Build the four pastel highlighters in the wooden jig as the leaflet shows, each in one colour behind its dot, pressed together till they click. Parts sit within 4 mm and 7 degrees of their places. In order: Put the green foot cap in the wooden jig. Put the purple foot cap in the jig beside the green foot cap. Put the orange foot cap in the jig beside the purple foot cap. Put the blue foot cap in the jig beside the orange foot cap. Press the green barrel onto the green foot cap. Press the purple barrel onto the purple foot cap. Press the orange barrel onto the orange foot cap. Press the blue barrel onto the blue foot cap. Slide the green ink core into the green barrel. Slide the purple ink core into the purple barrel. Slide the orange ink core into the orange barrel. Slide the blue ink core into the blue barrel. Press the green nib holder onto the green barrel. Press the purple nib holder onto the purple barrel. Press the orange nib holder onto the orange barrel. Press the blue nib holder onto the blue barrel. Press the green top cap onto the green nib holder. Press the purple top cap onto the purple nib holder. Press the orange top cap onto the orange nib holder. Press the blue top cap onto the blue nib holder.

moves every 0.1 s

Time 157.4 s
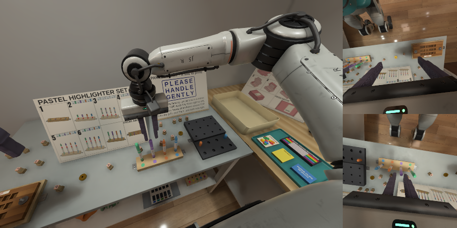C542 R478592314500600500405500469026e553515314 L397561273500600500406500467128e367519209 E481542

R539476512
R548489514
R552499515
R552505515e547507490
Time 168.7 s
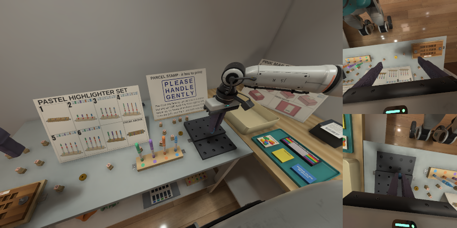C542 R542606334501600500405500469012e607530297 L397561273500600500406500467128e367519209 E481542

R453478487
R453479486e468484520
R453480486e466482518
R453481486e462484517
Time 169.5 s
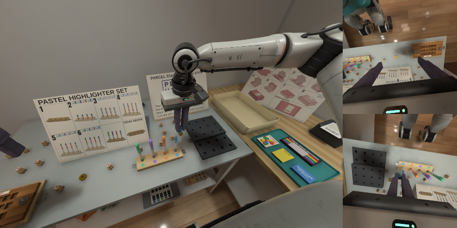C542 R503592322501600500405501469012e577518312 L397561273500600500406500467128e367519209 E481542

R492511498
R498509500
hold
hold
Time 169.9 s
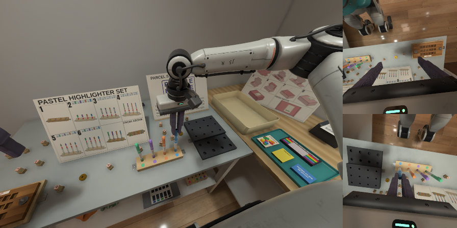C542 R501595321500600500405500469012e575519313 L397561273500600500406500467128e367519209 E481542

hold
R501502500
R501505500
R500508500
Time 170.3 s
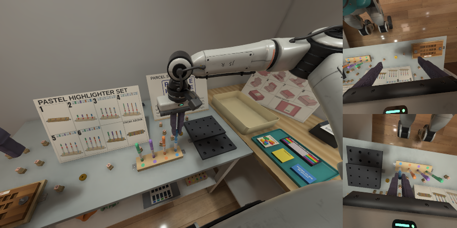C542 R501597321500600500405500469012e576520313 L397561273500600500406500467128e367519209 E481542

R500510500
R500511500
R500511500
R500509499
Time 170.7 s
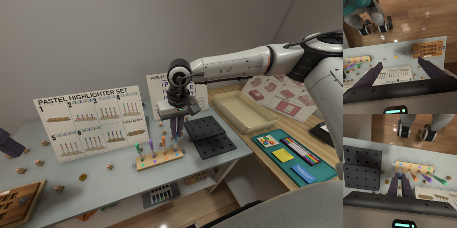C542 R501602321500600500405500469012e575522314 L397561273500600500406500467128e367519209 E481542

R500507500
R500507500
R501508500
R501508500
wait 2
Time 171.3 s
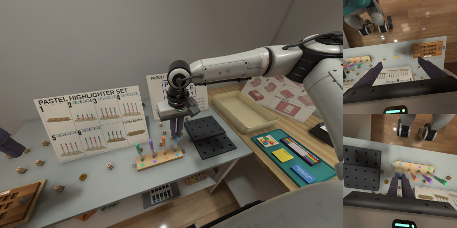C542 R501602322500600500405500469012e575523314 L397561273500600500406500467128e367519209 E481542

R502504500
R502501500499500499514
R501500500
R500500500500500500500
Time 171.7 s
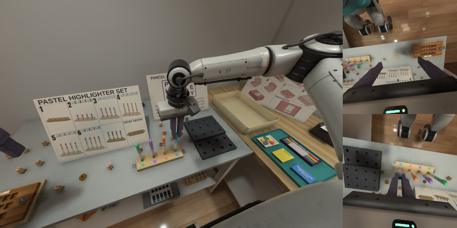C542 R501602321500600499405500469018e575523314 L397561273500600500406500467128e367519209 E481542

hold
hold
hold
R500498500
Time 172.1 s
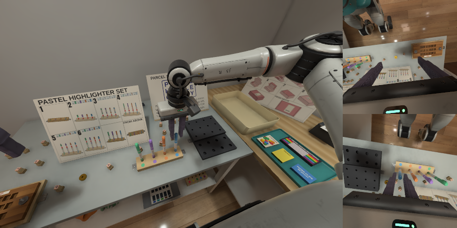C542 R501602321500600499405500469026e575523314 L397561273500600500406500467128e367519209 E481542

R500489500
R501478500
R505468499e506483493
R510463497
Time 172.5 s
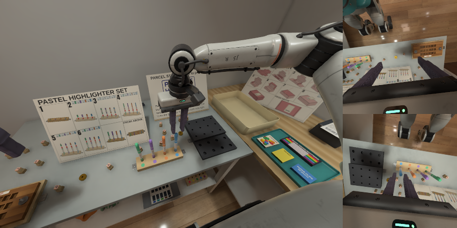C542 R503590321500600500405500469026e577518312 L397561273500600500406500467128e367519209 E481542

R519468493
R528476490
R529485490
R525492491
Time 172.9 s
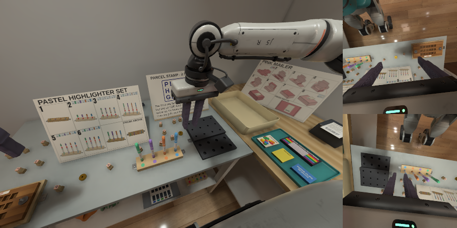C542 R514581317500600500405500469026e587515307 L397560273500600500406500467128e367519209 E481542

R519497493
R513499496
R506499498
hold
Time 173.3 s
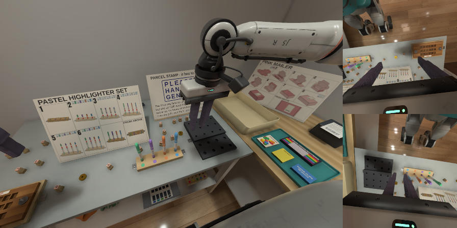C542 R519580315500600500405500469026e593516304 L397560273500600500406500467128e367519209 E481542

R500500500
hold
hold
hold
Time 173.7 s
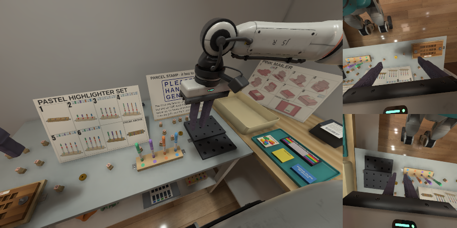C542 R519580315500600499405500469026e593516304 L397560273500600500406500467128e367519209 E481542

hold
hold
hold
hold
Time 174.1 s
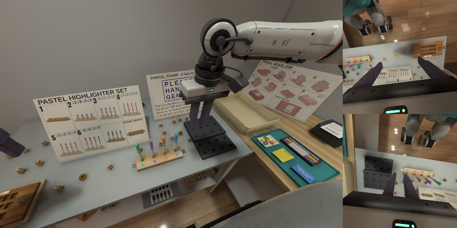C542 R519580315500600499405500469026e593516304 L397560273500600500406500467128e367519209 E481542

done
